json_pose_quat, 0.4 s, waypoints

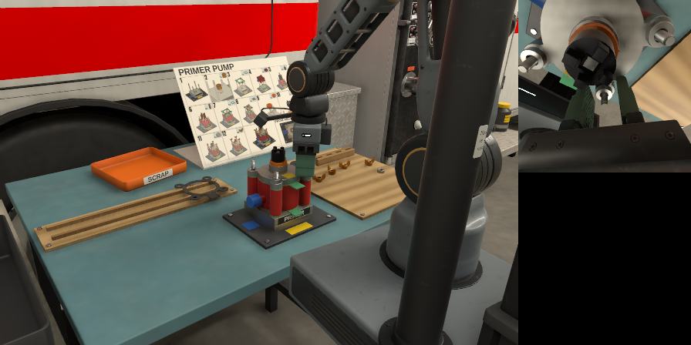R 363 37 121, 1 0 -100, 79 -62 1, 32. Base. Camera -316 539 466, 80 -46 -39, -49 -87 1
{"arm": {"position": [0.363, 0.037, 0.121], "rotation": [0.003, 0.899, 0.438, 0.003], "gripper": 0.032}, "base": [0.000, 0.000, 0.000]}

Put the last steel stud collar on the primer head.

{"arm": {"position": [0.363, 0.034, 0.145], "rotation": [0.002, 0.899, 0.439, 0.002]}}
